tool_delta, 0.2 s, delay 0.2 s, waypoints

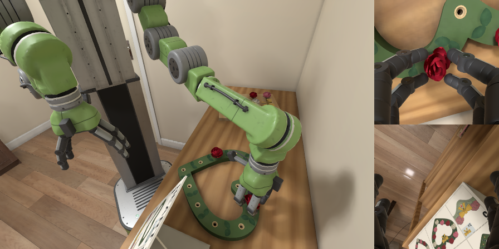R -261 303 315, 0 100 0, 98 0 18, 126, tips 18 -74 147, 18 74 147, -18 74 147, -18 -74 147. L 143 463 261, 0 100 0, 75 0 66, 21, tips 19 19 146, 18 -18 145, -18 -18 146, -18 18 145. Base. Camera 512, -5 58 81, 100 8 0

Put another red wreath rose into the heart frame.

R500501500 L500500500500500500501t500501500i500499500m500499500r500501500 B500501500
